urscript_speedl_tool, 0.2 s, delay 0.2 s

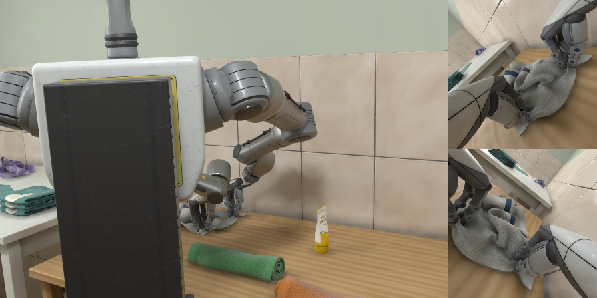R 8 573 1726, -3 100 2, -83 -3 55, 0, tips 17 41 135, 26 55 136, 5 54 135, -11 51 132. L -89 573 1592, -1 100 1, 61 1 -79, 0, tips 17 -42 135, 26 -56 136, 10 -57 136, -11 -52 132. Base. Camera 592, -1 19 98, 100 5 0

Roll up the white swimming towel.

speedl(in_tool([0.003, -0.001, -0.024, 0.00, 0.00, 0.00]), a=5) # right
rq_move(255) # right
set_thumb([0.000, 0.000, 0.000]) # right
set_index([0.000, 0.000, 0.000]) # right
set_middle([0.000, 0.000, 0.000]) # right
set_ring([0.000, 0.000, 0.000]) # right
speedl(in_tool([0.002, -0.003, -0.029, 0.00, 0.00, 0.00]), a=5) # left
rq_move(255) # left
set_thumb([0.000, 0.000, 0.000]) # left
set_index([0.000, 0.000, 0.000]) # left
set_middle([0.000, 0.000, 0.000]) # left
set_ring([0.000, 0.000, 0.000]) # left
set_base([0.000, 0.000, 0.00])
